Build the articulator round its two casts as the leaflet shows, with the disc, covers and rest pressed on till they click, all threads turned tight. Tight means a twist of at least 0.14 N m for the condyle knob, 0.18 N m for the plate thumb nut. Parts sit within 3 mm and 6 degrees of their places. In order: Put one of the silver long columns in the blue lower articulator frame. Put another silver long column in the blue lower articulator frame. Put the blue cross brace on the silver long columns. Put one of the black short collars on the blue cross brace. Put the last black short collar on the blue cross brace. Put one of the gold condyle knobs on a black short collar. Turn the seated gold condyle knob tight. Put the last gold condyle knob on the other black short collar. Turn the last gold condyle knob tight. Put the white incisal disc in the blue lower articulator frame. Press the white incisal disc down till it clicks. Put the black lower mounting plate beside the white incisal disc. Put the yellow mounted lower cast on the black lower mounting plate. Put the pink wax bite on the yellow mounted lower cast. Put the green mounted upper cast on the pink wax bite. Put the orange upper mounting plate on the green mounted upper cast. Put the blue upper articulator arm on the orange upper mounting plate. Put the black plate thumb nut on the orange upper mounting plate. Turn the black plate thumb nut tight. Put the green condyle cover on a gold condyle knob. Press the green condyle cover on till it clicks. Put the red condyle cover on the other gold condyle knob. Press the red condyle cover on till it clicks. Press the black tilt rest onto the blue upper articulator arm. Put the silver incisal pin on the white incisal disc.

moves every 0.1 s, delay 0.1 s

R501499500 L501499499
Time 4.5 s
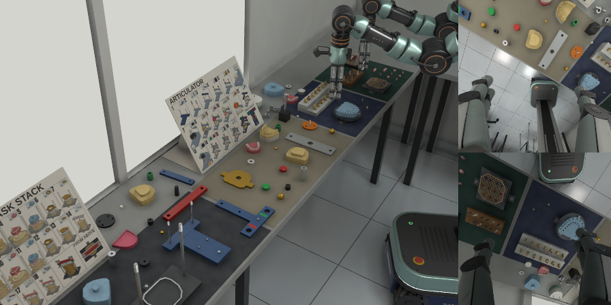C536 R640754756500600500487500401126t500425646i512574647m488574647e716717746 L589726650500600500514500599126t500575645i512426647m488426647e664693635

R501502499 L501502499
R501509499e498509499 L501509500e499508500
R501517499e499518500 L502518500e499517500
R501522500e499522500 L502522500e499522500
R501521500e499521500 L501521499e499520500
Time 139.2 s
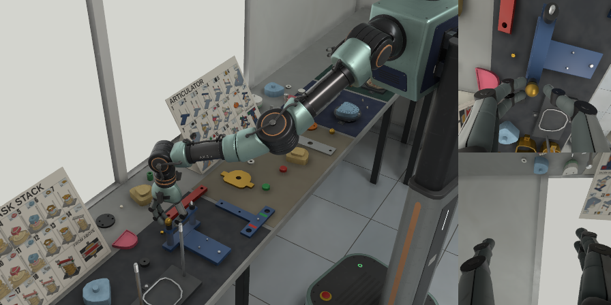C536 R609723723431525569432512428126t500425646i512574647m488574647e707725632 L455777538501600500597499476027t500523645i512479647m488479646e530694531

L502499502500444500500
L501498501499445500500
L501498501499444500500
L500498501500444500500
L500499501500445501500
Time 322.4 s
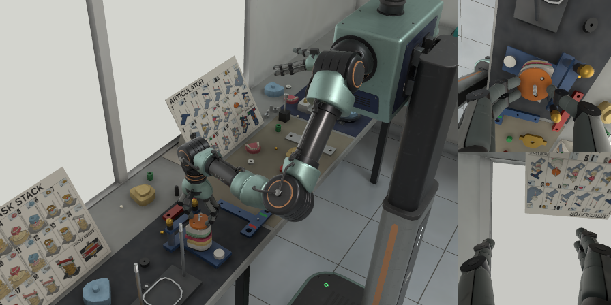C536 R553723689420525554447512416126t500425646i512574647m488574647e668725618 L477773538502600501407502537043t500530645i512469646m488469646e533707482

Lm500497500
Lt500502500i500499500
hold
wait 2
L501486500t500499500i500501500m500501500
L502474501500499500500t500494499i500505499m500504499
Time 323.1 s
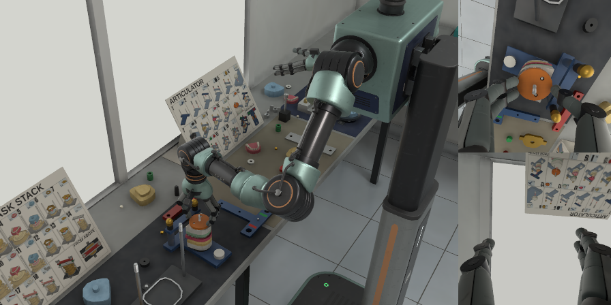C536 R553723689420525554447512416126t500425646i512574647m488574647e668725618 L477771538503600501407502536051t500535645i512467647m488467646e532706481

L505471503500496500500t500497500i500503500m500503500
L509477507500491500500t500495500i500504500m500504500
L514485513500486500500t500489498i500509499m500509499
L519493517500481500500t500498500i500502500m500502500
L524502523500476500500t500502501i500499501m500499501
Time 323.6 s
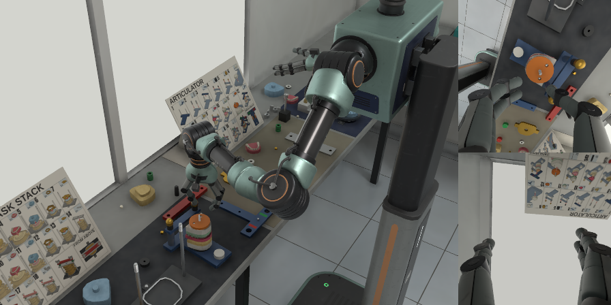C536 R553723689420525554447512416126t500425646i512574647m488574647e668725618 L482761542502600501401502517033t500525644i512475646m488474646e530702479

L528509527499471500500i500496501m500497501
L531515530499468500500
L532519530499467501500i500499500
L533523530499466501500t500501500
L534526530499466500500
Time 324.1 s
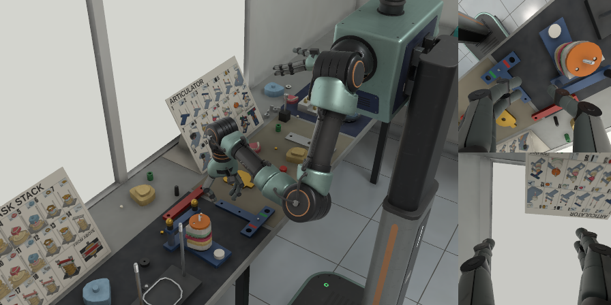C536 R553723689420525554447512416126t500425646i512574647m488574647e667725618 L498770557501600501408501460041t500530646i512471647m488472647e552725501

L531528529499468500500
L527529525499472501500
L523531520500477501500
L518531516500482500500
L510526509500489500500
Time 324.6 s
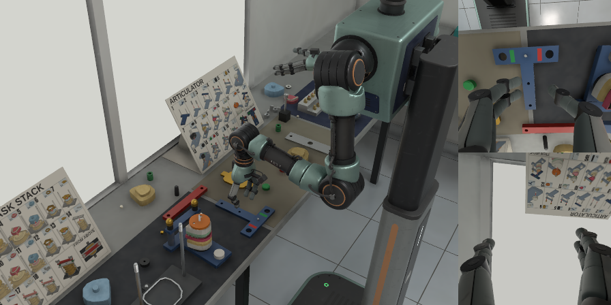C536 R553723689420525554447512416126t500425646i512574647m488574647e667725618 L512786570500600500438500422042t500530646i512471647m488472647e575731523

L505522504500494501500
L502514501
L501505501
hold
hold
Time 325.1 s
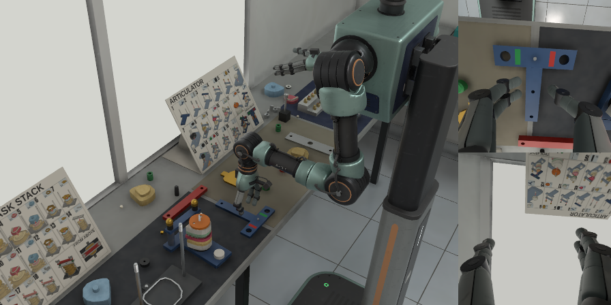C536 R553723689420524554447512416126t500425646i512574647m488574647e668725618 L513793572500600500442500419042t500530646i512471647m488472647e578731525

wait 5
L500500499
hold
L500500499
hold
hold
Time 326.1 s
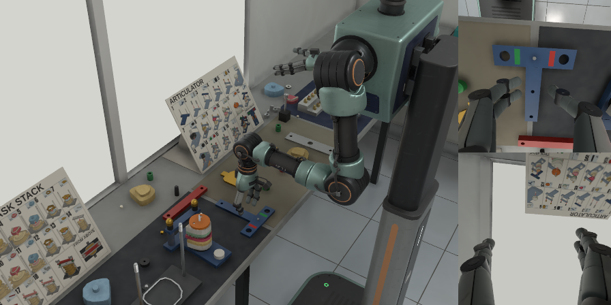C536 R553723689420525554447512416126t500425646i512574647m488574647e668725618 L513793571500600500442500419042t500530646i512471647m488472647e577731525

L501510500500500499500
L502520501
L502523501
L501519500
L501511499
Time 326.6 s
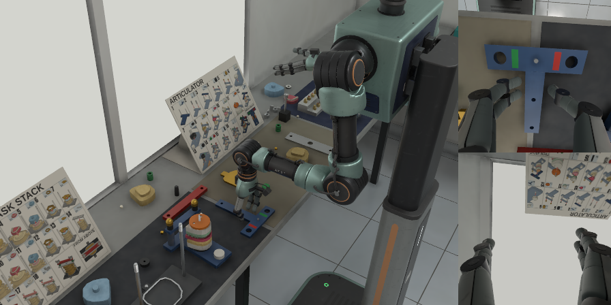C536 R553723689420525554447512416126t500425646i512574647m488574647e668725618 L513802572501600500442500419042t500530646i512471647m488472647e576731526

hold
Lt500495500i500505500m500505500
hold
hold
Lt500494500i500506500m500505500
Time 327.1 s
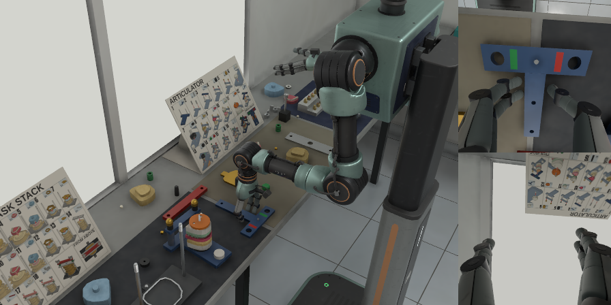C536 R553723689420524554447512416126t500425646i512574647m488574647e668724618 L513802572500600500442500419038t500529646i512472647m488476646e576731526

Lt500494500m500505500
Lt500494500m500501500
Lt500493500i500506500m500499500
Lt500493499i500506499
Lt500492499i500506500
